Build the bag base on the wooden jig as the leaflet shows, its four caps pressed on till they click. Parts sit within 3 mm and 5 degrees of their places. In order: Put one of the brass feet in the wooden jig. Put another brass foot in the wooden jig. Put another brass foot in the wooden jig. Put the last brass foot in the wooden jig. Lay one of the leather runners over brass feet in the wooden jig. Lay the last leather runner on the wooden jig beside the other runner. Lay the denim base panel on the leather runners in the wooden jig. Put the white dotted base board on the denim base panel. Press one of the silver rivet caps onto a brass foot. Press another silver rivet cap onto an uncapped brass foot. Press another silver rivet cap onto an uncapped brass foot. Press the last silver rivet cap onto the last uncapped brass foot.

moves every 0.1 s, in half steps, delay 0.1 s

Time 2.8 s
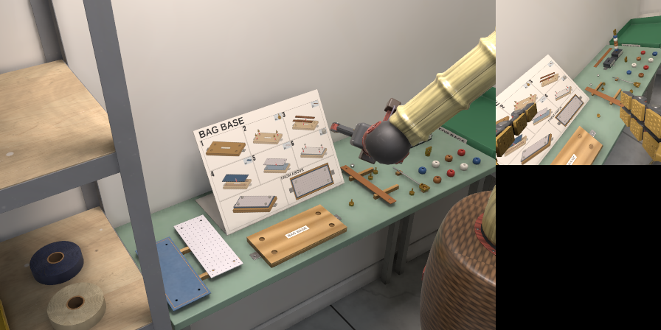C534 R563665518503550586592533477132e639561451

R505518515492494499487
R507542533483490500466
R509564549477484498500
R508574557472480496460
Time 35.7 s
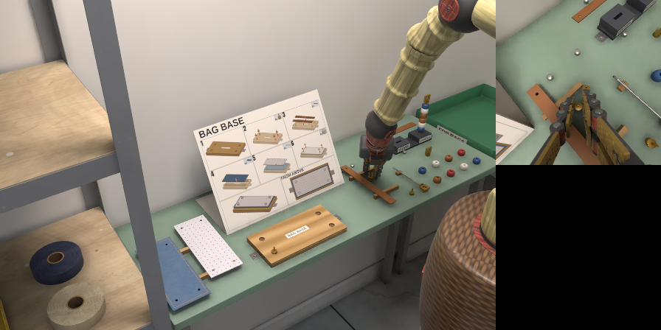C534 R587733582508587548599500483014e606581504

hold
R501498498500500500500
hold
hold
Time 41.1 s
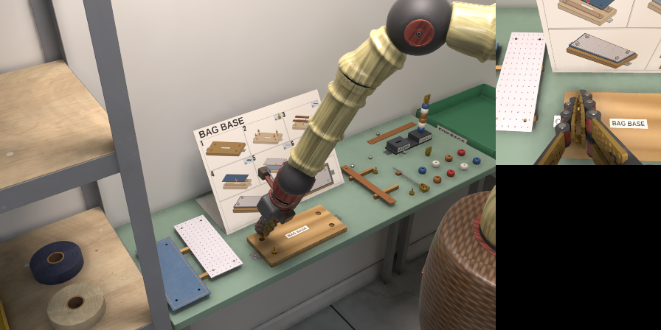C534 R501726512472587541582500558002e573577469

R504508501
R504508501
R502506501
R502504501499502502500
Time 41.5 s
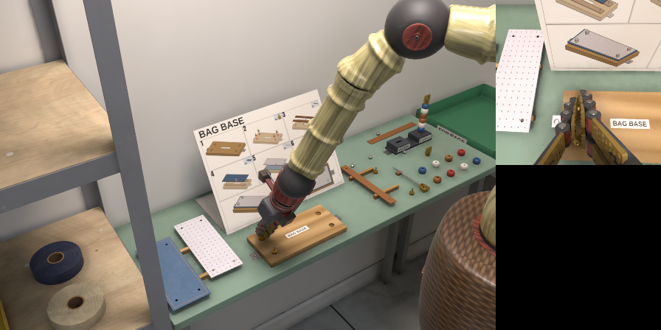C534 R501729512472587541582500558002e572579469

R502506501
R504504501
hold
R504500500
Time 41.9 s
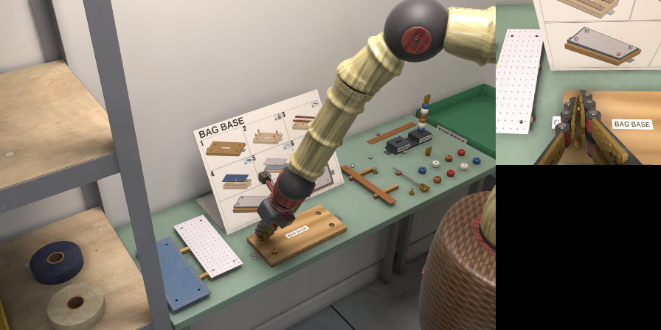C534 R501730512471587541582500557002e572580469

hold
R502496501
hold
hold
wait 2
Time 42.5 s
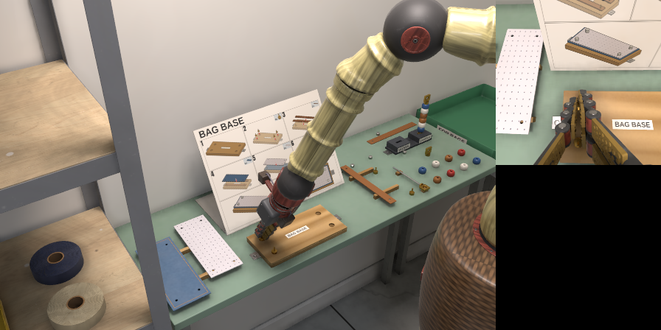C534 R500730512472587540582500557002e572580469

R504496500500500500510
R504498501500500500509
hold
hold
R503496499
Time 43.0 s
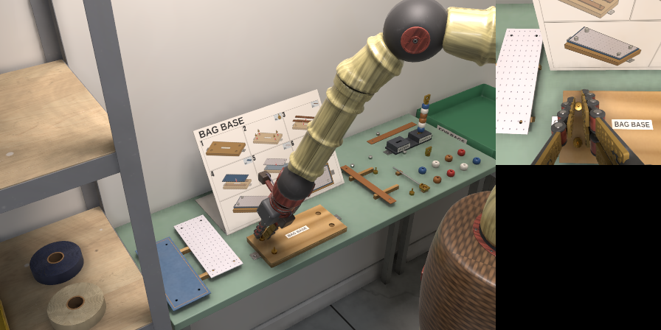C534 R501730512472587540582500557016e572580469

hold
R506486500
R513466505
R530454516
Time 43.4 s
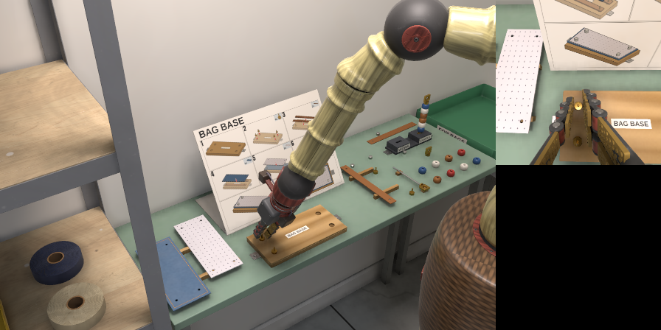C534 R501727512472587541582500557015e573577469

R562462533
R587472546500502500503
R598478552500504500500
R594482556
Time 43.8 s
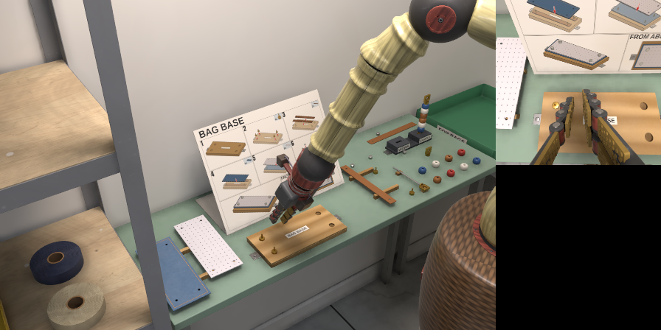C534 R517721521472587541583501556015e586571472

R591488559500504500500
R589490564501504498504
R588494566501504498500
R587496570
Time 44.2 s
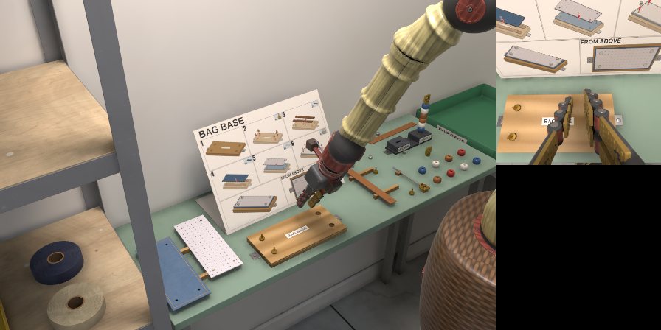C534 R536719534473587541584501554019e600570475

R584498571500504500500
R583498573
R583500575503504499500
R580502576503504499503
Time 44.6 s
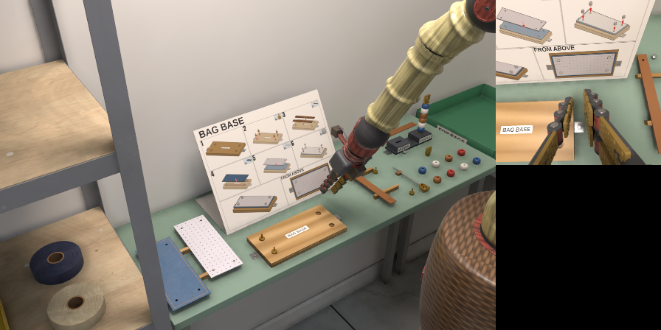C534 R553719550473587541585501553019e611572478

R578504575
R578504577501504498504
R578502577
R578502577502504501503
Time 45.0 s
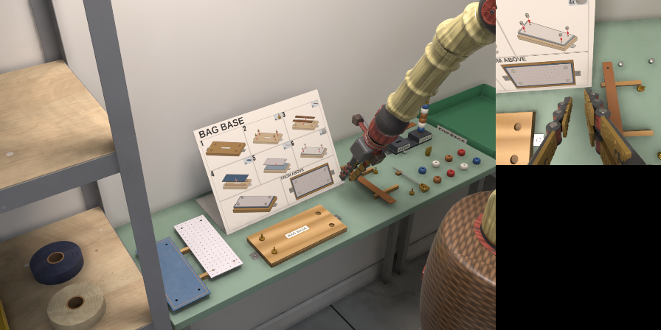C534 R569721566474587542586501551023e617576483

R578504575502506501500
R579504573
R577504572501504498500
R567508564
